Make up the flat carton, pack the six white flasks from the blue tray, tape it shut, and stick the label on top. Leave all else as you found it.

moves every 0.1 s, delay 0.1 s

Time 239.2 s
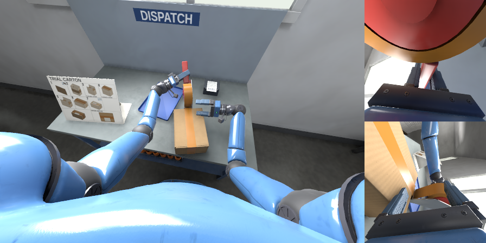C558 R519642364403513519487401503092e561646275 L509620416587471540495576565026e451629313

L502504490502501500500
L502491481507500500500
L503483476511500501500
L503483478511501501500
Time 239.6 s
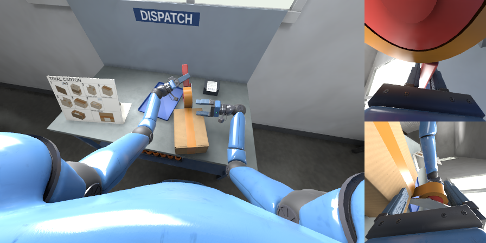C558 R519642364403513519487401503092e561646275 L509622411587468537495570571026e451631310

L501486495506501500500
R502503501 L499486511503500500500
R514491502 L500476508505500500500
R528479502 L501465496506500500500
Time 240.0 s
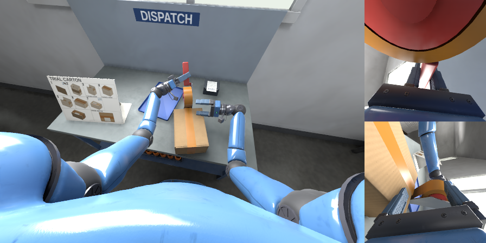C557 R519642364403513519487401502092e561646276 L509615408588464532494559581026e451632310

R538474502 L502458488507500500500
R539478501 L502456485507500500500
R525488500 L501457485508500500500
L500461487507500500500
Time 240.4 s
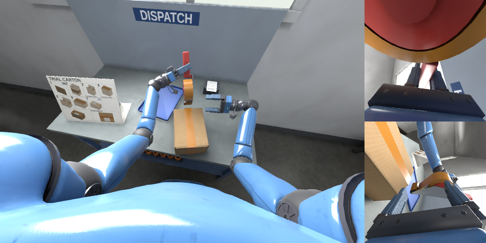C558 R535632365403514519487401502093e567642280 L510596404588461527494548588026e451632309

R499500500 L499477493504500500500
L499492498
hold
hold
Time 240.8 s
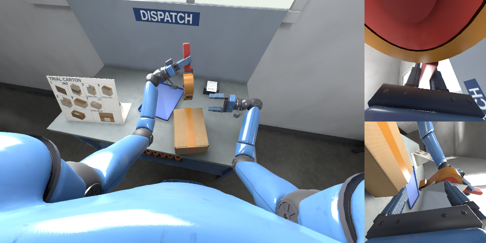C558 R536632365403514519487401503093e568642280 L510588401588460525494543590026e451632309

L501499499
hold
hold
R499499499
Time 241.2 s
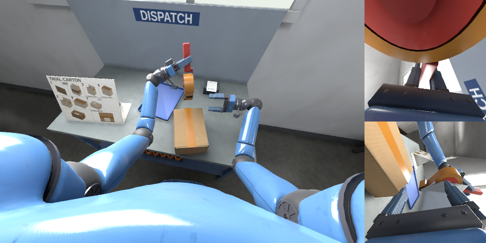C558 R536632365403514519487401503093e567642280 L510588401588460525494542590026e451632309

hold
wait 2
R500499499 L500498499
R500495499e500496500 L500494500e500495501
R500490499e500490500 L500489500e500489501
